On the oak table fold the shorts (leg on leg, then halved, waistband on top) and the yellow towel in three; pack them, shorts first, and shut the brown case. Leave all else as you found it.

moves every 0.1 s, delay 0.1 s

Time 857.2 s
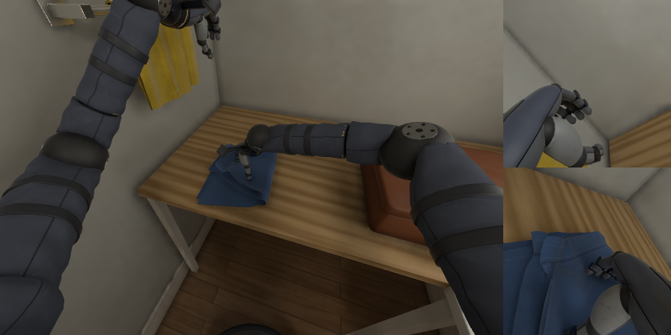C544 R493624377500600502462499592091t515492624i520594627m504603626r487604621l472603603e567553310 L474532401514583555479556420047t515484624i521422625m504422625r487422622l473420609e420562316 E506543

R495503501i501497501
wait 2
Rm501502500
Ri502500500
hold
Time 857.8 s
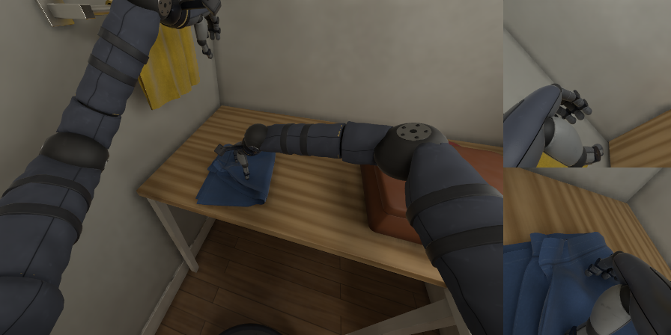C544 R492624377500600502462498592091t515493623i521593627m504605626r487604621l472603603e566554310 L474532401514583555479556420047t515484624i521422625m504422625r487422622l473420609e420562316 E506543

Ri502501500m500501500
Ri501501500
Rm500500501
Ri501501500
Rm500499500
Ri501502500
hold
Rm500499500
Ri500503499
Ri500504499
Rt502501500
Ri500504499m500498500
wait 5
Ri500501500
hold
hold
R498502500i500501500
R496503501
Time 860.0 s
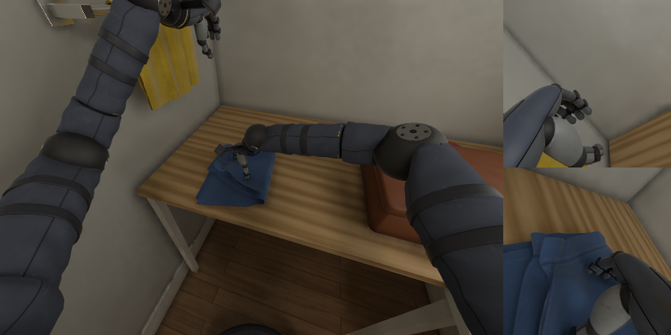C544 R492624377500600502461498592092t516493623i521597627m504604625r487604621l472603603e566554310 L474532401514583555479556420047t515484624i521422625m504422625r487422622l473420609e420562316 E506543

R494503502500501501500m500499501
R492503502t501501500m500499501
R490503503501501501500i501502499
R488503504i501503499
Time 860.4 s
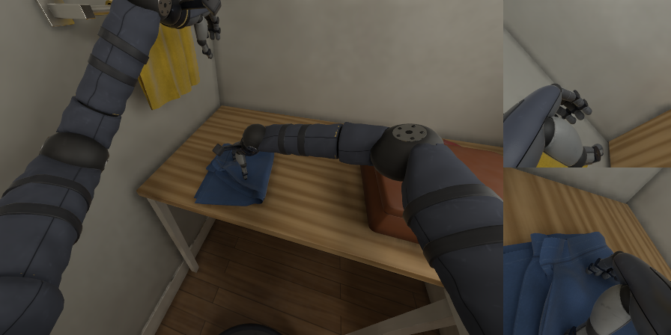C544 R490624378499600502462498593092t516493623i520597627m503603626r487604621l472603603e563555311 L474532401514583555479556420047t515484624i521422625m504422625r487422622l473420609e420562316 E506543

R487502504500501500500m501499500
R488502504m501500500
R488503504
R488502504
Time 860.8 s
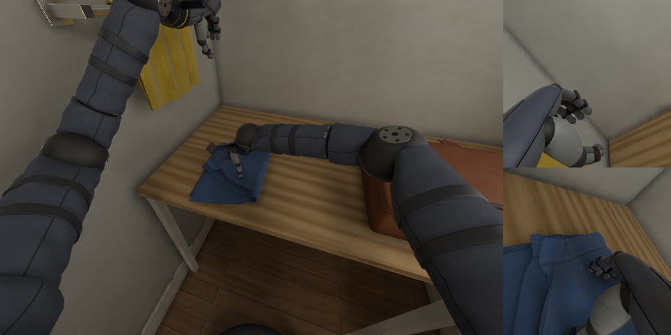C544 R485624379499600503464497593093t515493623i521599626m504603626r487604621l472603603e558556311 L474532401514583555479556420047t515484624i521422625m504422625r487422622l473420609e420562316 E506543

R488502503i500499500
R488503503500501500500
R488502504
R488502504i500499500m501501499
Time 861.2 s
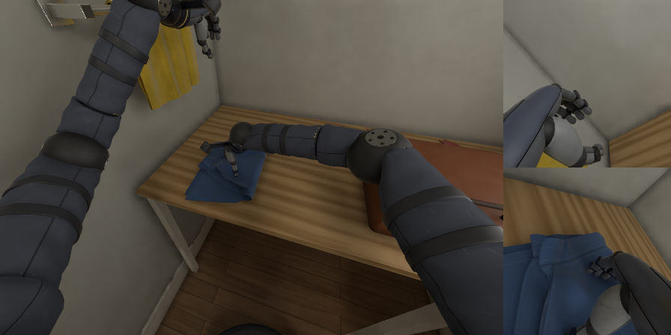C544 R481624381499600502464497593092t515493623i521598626m504603626r487604621l472603603e553557311 L474532401514583555479556420047t515484624i521422625m504422625r487422622l473420609e420562316 E506543

R488503503i500498501
R488503503
R487502504500501500500i500498500m501501500
R487502504i500498500
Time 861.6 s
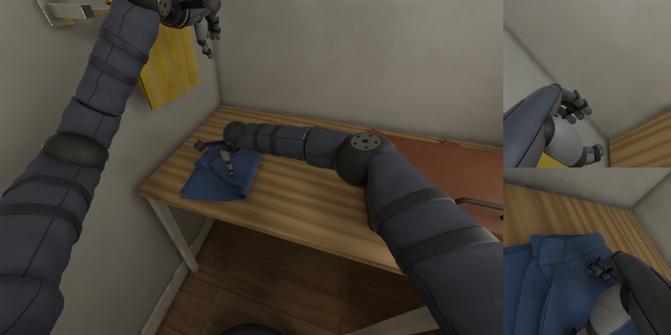C544 R477624382499600503465497594092t515493623i521597627m504603625r487604621l472603603e547559310 L474532401514583555479556420047t515484624i521422625m504422625r487422622l473420609e420562316 E506543

R487503503
R488503503m500501501
R490502503
R491503502i501498501
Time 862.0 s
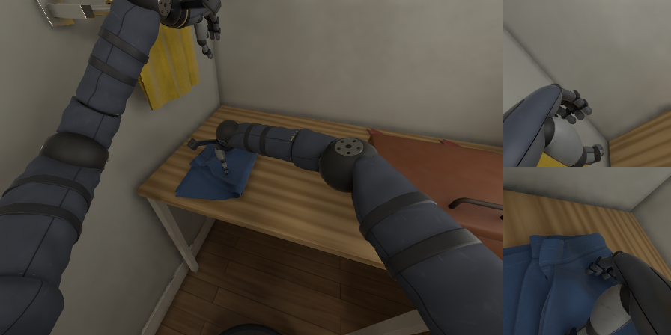C544 R472624384499600502465497594092t515493623i520596626m505604625r487604621l472603603e541561309 L474532401514583555479556420047t515484624i521422625m504422625r487422622l473420609e420562316 E506543

R493503502
R495503501m499501500
R497503500
hold
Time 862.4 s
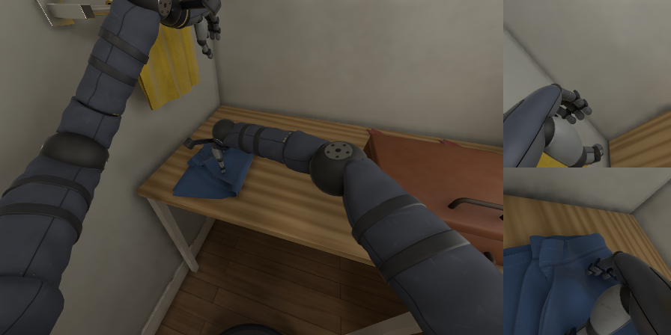C544 R470624385499600503466497594091t515493623i521595627m504603626r487604621l472603603e539562308 L474532401514583555479556420047t515484624i521422625m504422625r487422622l473420609e420562316 E506543

Ri501500500
Rt502501500i501501499m500502499
L499500501
R499499500i501502499e500497500 L499497501e500497499
R499493500i500501500m500501500e500492500 L500491501e500491499
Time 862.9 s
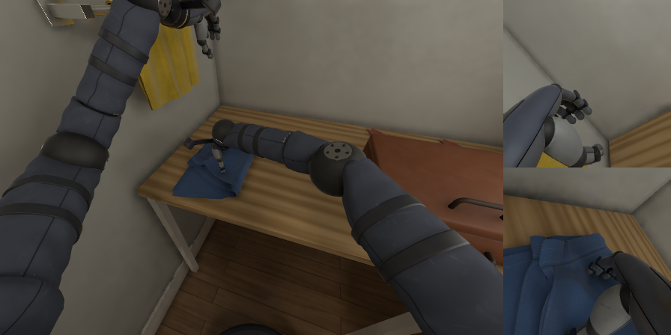C544 R470625384499600503465497594092t515493623i521596626m504605625r487604621l472603603e539561308 L474532401514583555479556420047t515484624i521422625m504422625r487422622l473420609e420562316 E506543

R499486500t502501501i500500501e500485500 L500484500e500484499
R499480499t501500501i500502500m500499500e500481500 L500479499e501480500
R500475499t499497501i500505499e501478500 L500475499e501478500
R500475500t498497500i500506498e501477500 L501475499e500477501
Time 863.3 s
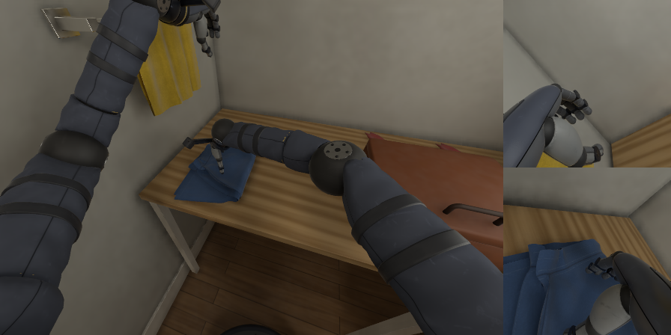C544 R470624384499600502465497594094t517493624i521599626m504604625r487604621l472603603e539561308 L474530401514583554479556420047t515484624i521422625m504422625r487422622l473420609e420561316 E506543

R500482500t498497500i500504499e500483500 L501483500e499483500
R500487500e500488500 L500488500e499488500
R500488500e500486500 L499488501e500489499
R500481500e500481500 L500481500e500482501
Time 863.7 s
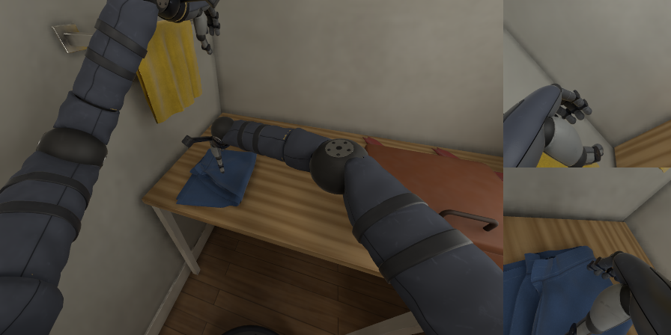C544 R470623384499600502465498594096t515490624i521604625m504604625r487604621l472603603e539560308 L474530401514583555479556420047t515484624i521422625m504422625r487422622l473420609e420560316 E506543

R500483499e500483500 L501483499e500484499
R501481499e501481500 L500480499e500481500
R501479500e501479500 L500479500e499479500
R500479501e500479500 L500479500e500479499
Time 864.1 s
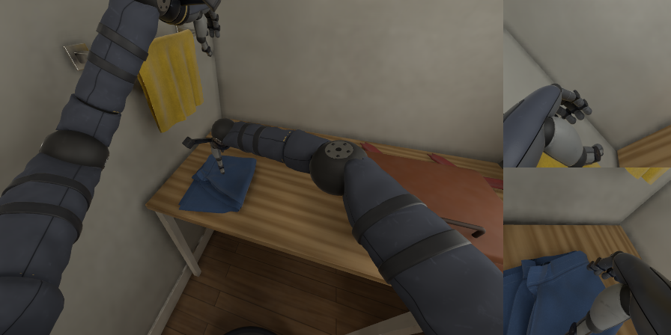C544 R470623384499600503465497594096t515490624i521603625m504604625r487604621l472603603e539561308 L474530401514583555479556420047t515484624i521422625m504422625r487422622l473420609e420560316 E506543

R500481500e500481500 L500481500e500481499
R500483500e500482499 L500483500e499483500
R500482500e500481500 L500481500e499482500
R500484500e500484500 L500484500e499485500
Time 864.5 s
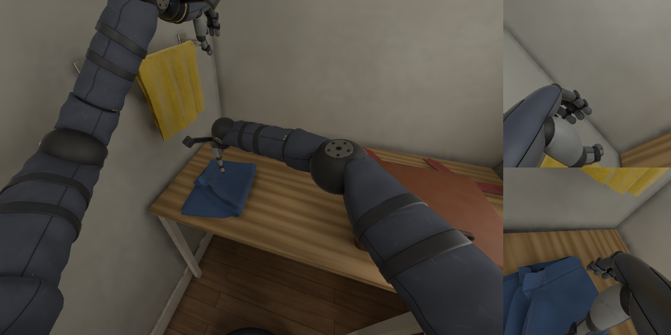C544 R470623384499600502465497594096t515490624i521603625m504604625r487604621l472603603e539560308 L474529401514583555479556420047t515484624i521422625m504422625r487422622l473420609e420560316 E506543

R500486499e500487501 L500487499e500489500
R500489499e500490500 L500490500e500490500
R500486500e500487500 L501487500e500487500
R500483501e500483500 L501483500e499483500
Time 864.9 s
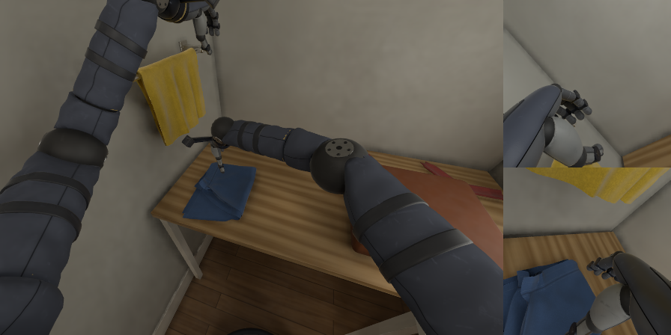C544 R470623384499600502465498594096t515490624i521603625m504604625r487604621l472603603e539560308 L474530401514583555479556420047t515484624i521422625m504422625r487422622l473420609e420560316 E506543

R500485500e500485500 L500485499e499485500
R500490499e500490500 L500489499e499490500
R500494500e500493499 L500494500e499494500
Re499496499 Le498496500
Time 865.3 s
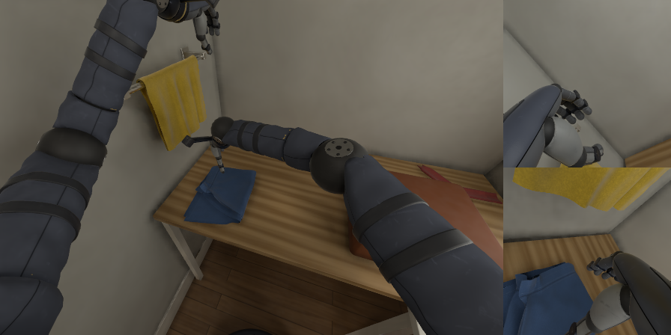C544 R470623384499600502465497594096t515490624i521603625m504604625r487604621l472603603e539560308 L474530401514583555479556420047t515484624i521422625m504422625r487422622l473420609e420560316 E506543

R500500500
hold
hold
hold
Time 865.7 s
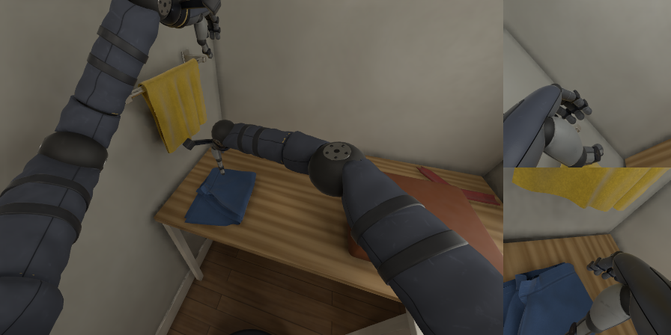C544 R470625384499600502465497594096t515490624i521603625m504604625r487604621l472603603e539562308 L474531401514583555479556420047t515484624i521422625m504422625r487422622l473420609e420561316 E506543

B494500500
B480500500
B464500499
B453500499
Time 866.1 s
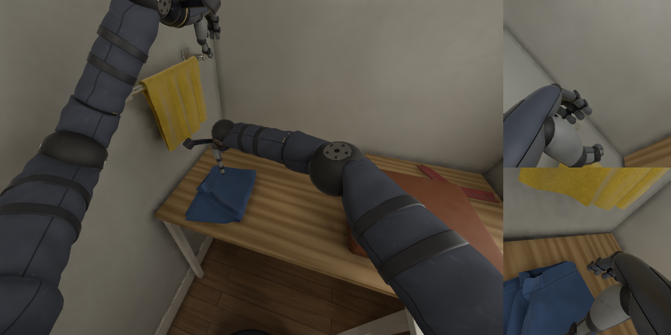C544 R470626383499600501465499594096t515490624i521603625m504604625r487604621l472603603e539561304 L474533400514583553479555419047t515484624i521422625m504422625r487422622l473420609e419561312 E506543

B450500499
B454500500
B464500500
R501503505500501501500 B480500500
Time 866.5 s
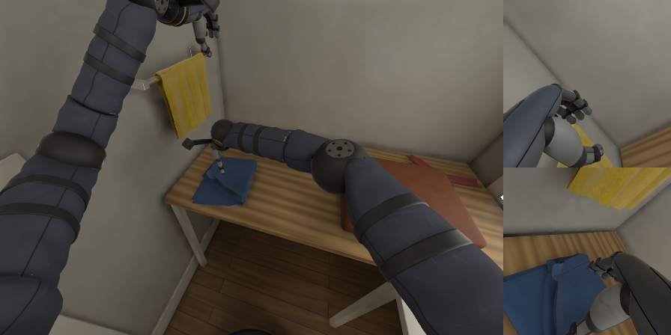C543 R470623385499600504465496594096t515490624i521603625m504604625r487604621l472603603e539561312 L474529401514582556479558421047t515484624i521422625m504422625r487422622l473420609e420561320 E506543

hold
hold
hold
R499496494
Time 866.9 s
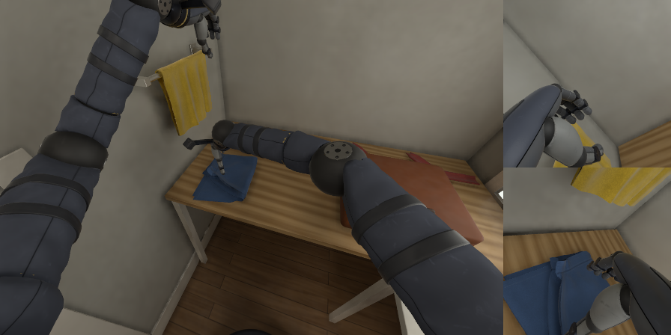C544 R470626383499600502466497594096t515490624i521603625m504604625r487604621l472603603e539561305 L474533401514583554479555419047t515484624i521422625m504422625r487422622l473420609e420561313 E506543

hold
hold
hold
hold
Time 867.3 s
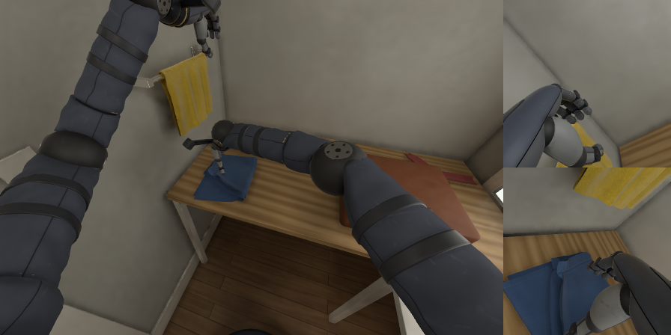C544 R470624385499600503466496594096t515490624i521603625m504604625r487604621l472603603e539561309 L474531401514583555479557420047t515484624i521422625m504422625r487422622l473420609e420561317 E506543

hold
hold
hold
Le510508503
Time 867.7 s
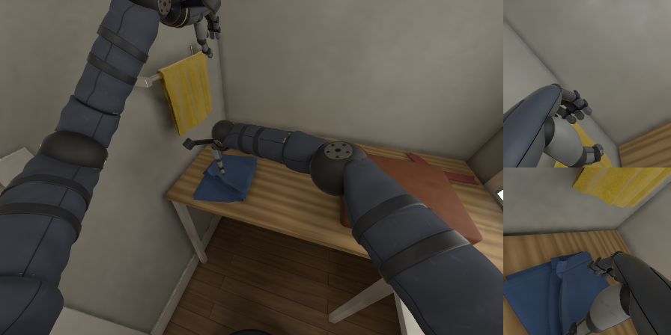C544 R470625384499600503466497594096t515490624i521603625m504604625r487604621l472603603e539561309 L474531401514583555479556420047t515484624i521422625m504422625r487422622l473420609e420561316 E506543

Le517513505
Le520515505
Le520514504
hold
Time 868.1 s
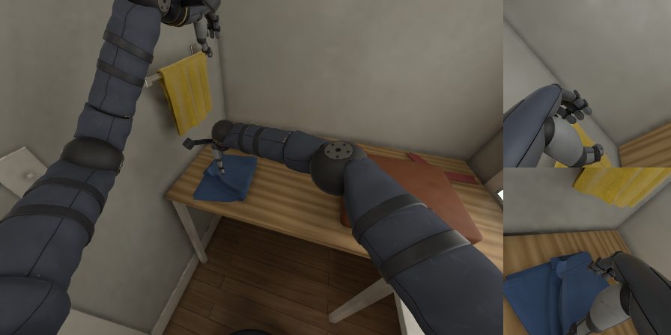C544 R470625384499600503466497594096t515490624i521603625m504604625r487604621l472603603e539561308 L474531401514583554479556420047t515484624i521422625m504422625r487422622l473420609e427567318 E506543

hold
hold
hold
hold
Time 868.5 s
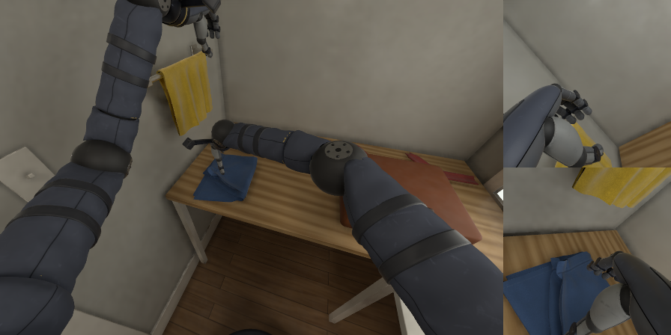C544 R470624384499600503466497594096t515490624i521603625m504604625r487604621l472603603e539561308 L474531401514583555479556420047t515484624i521422625m504422625r487422622l473420609e428567318 E506543

Rt500501500m500499500 L501501500r500499500
R502500499 L501504497
R504499498t500502501r501498500l500499501 L500508493t500501500i500499500m500499500r500498500l500499500
R508499498501500500500i500499500m500499500e514501503 L500516487499500500500r500499500e497506500
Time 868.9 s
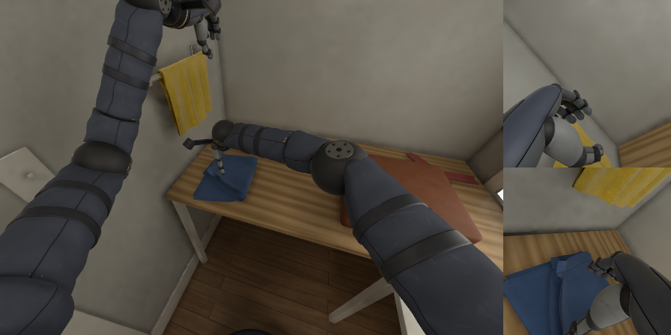C544 R471624384499600503466497594096t515491624i521603625m504603625r487604621l472603603e540561309 L474533400514583555479556420047t515484624i521422625m504422625r487421622l473420609e427569318 E506543

R512498498502500501500t500502500i500497500m500497500r500497500l500498501e520501504 L500524482t500503500i500498500m500498500r500498500l500497500e493525494
R515498497502501501500t500505501i500498500e525502504 L501531477i500498500l500498500e496519497
R517497496502501501500t500502500i500498500m500497500r500498500e526503503 L501535474499500500500t500503500i500497500m500497500r500497500l500497500e488533489
R517497495502501501500l500499501e527504502 L501536473499500500500
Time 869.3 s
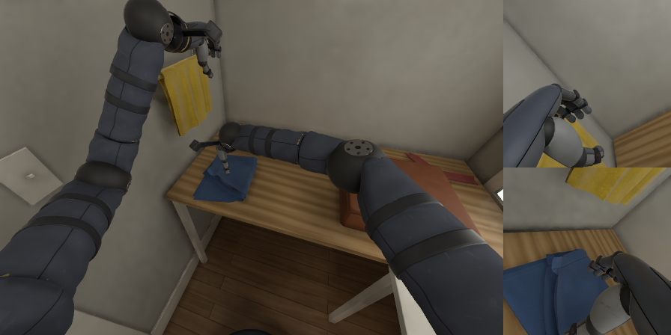C544 R476624383498600506467493594090t515495625i521600625m504600625r487601621l472601604e550562310 L474545391513583554479555419052t515487624i521420625m504419625r487419622l472417609e423581314 E506543

R517497496503501501500r500497501l501500500e525507502 L500537473t500503500i500497500m500497500r500497500l500498500
R517498496t500505501i500497501m500498501l500498501e523505501 L500536473498500500500
R517498496502500500500t500502500i500497500m500497501r500497500l500498501 L500537474t501503500i500497500m501498500r500498500l500498500
R517497496502500501500t500506501i500496501l500498501 L500537475498500501500
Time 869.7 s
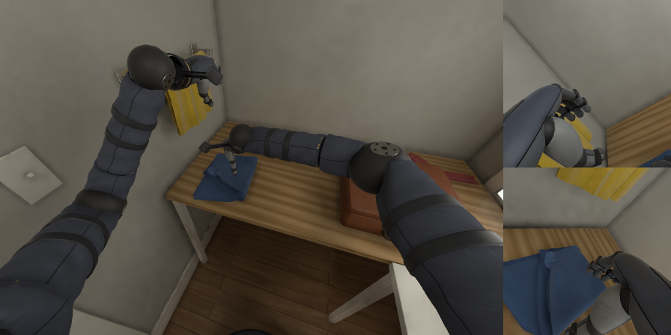C544 R484622382497599510468490594085t515498625i521597626m504598626r487598622l472598606e561562310 L475560379514584552480554418058t515490624i521416625m504417625r487416622l472414609e418594307 E506543

R517497496502501501500t500500499i500499500m500497500r500498500l500499501 L500537475t500502500i500498500m500498500r500498500l500498500
R518497496502501500500t500504500i500498500m500499499 L500537475498500500500
R518497495503501500500t500514501i500493501m500496500r500497500l500498501 L500537475498500500500t500501500
R517498496503501501500t499500500i500500499m500499500r500498500 L499538476497501501500
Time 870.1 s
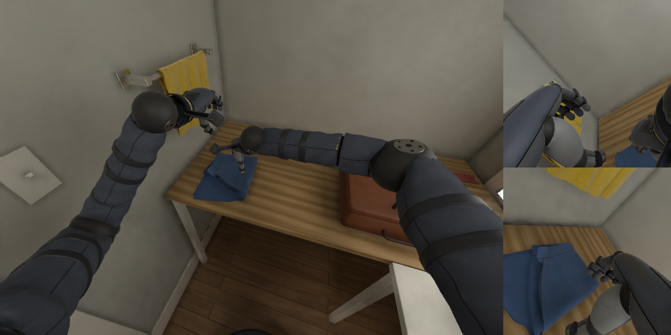C544 R491621380496599514469486594075t515504625i521593626m504595625r488595622l472596606e570561310 L475576369513585551479553417062t515492624i521415625m504415625r487414622l472412609e413605298 E506543

R517498496502500501500t500507500i500498500m500497500r500497500l500498501 L499538476496501501500
R517497496502500501500t500495499i500502499 L499538476496501501500
R517497496502501501500t500501500i500499500m500498500r500497500l500498501 L499538476497501501500e486516470
R517497495502501501500t500512499i500492500m500495500 L499538477497501501500
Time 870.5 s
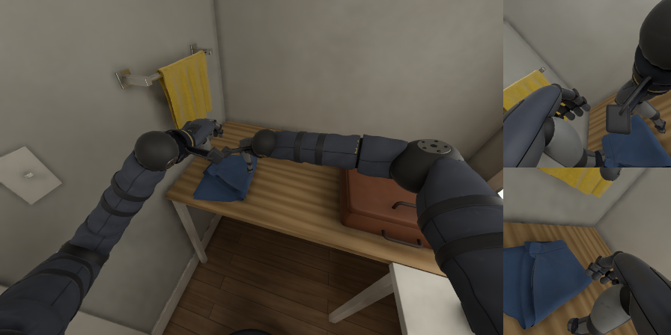C544 R498620379494598517470482594073t515505625i521593626m504592625r488592622l472594608e578561308 L474593358513588547477548415062t515492624i521415625m504415625r487414622l472412609e407614286 E506543

R517498495502501500500t500497499i500500499m500499500r500498500l500498501 L498538477497501501500
R517498495502500500500t500504500i500497500m500497500 L498539477496501501500
R517497496502500501500t500494500r500498500l500498501 L498538477496501501500
R517497496502501501500i500498500r500498500 L498538477497500501500
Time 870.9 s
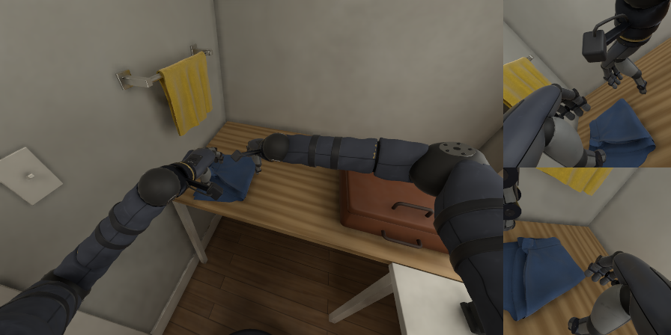C544 R506619377494598521471478593065t515509625i521588626m504589625r488590622l472592608e586561306 L473610348512590542476544414062t515492624i521415625m504415625r487414622l472412609e402620272 E506543

R517497496503501501500t500498500i500498500m500498500r500497500l500498501 L499539477497500501500
R517497495t500504500i500499500m500499500 L499539478497501501500
R517498495502501501500t500501500i500498500m500498500r500497500l500497500 L498539479497501501500
R517497496503501501500t500504500i500497500m500498500 L498540479496501501500e490502470
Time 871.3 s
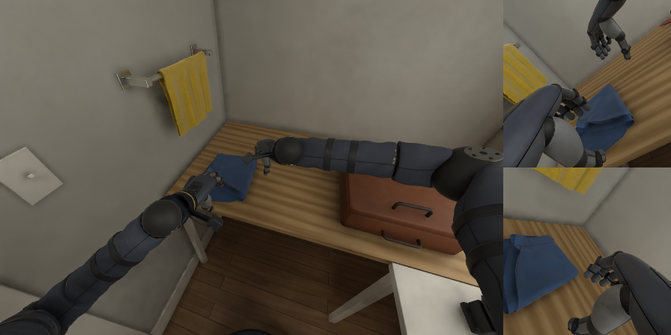C544 R513618375493597524473474593063t515509625i521586626m504587625r488587622l472589609e593561303 L473626339511592538475540412062t515492624i521415625m504415625r487414622l472412609e399624258 E506543

R517498496t501512499i500492500m500495500r500498500l500498500 L499540478496501502500e492501471
R517497496502500500500t500501500i500499500m500499500 L499539479497501501500e495501472
R517497495503500500500t500509499i500494500m500495500r500498500l500498500 L500539479497501501500e497502472
R517497495503501501500t499495500i500502500m500499500 L500540479497500501500e499503473
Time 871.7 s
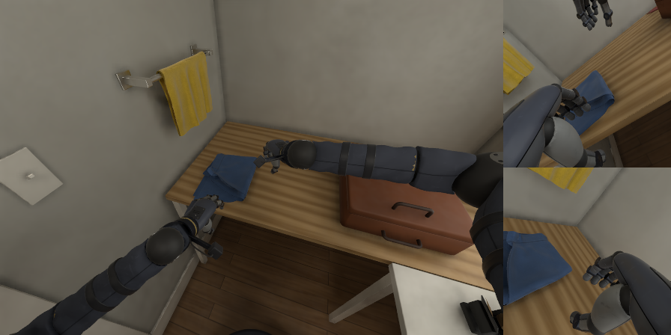C544 R520617374492596528473471592053t515515625i521581626m504583625r488585622l472586609e600561300 L472643329510594534472535411062t515492624i521415625m504415625r487414622l472412609e396624245 E506543

R517497495502501501500t500497500i500500499m500498500r500497500l500498500 L501540480497500501500
R517498495502501501500i500502500 L501540480497500501500
R517497496503500501500t500501500i500499500r500497500l500498500 L501540480497500501500
R517497496503500501500t500506499i500497500m500499499 L501541480498500501500
